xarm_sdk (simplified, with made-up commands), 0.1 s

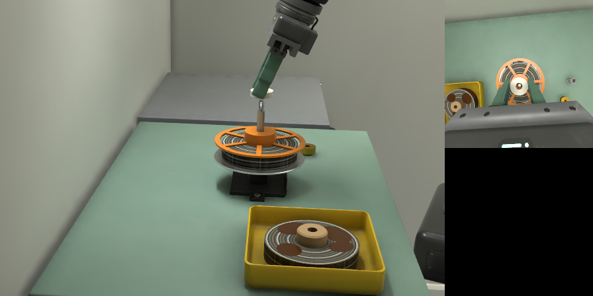R 423 210 172, 35 14 -93, 36 -93 -1, 35. Camera 45 1160 441, 40 -85 -34, -90 -43 2
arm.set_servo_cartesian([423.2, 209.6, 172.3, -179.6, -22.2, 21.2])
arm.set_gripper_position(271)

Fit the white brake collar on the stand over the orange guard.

arm.set_servo_cartesian([423.4, 210.1, 170.9, -179.6, -22.2, 21.2])
arm.set_gripper_position(235)
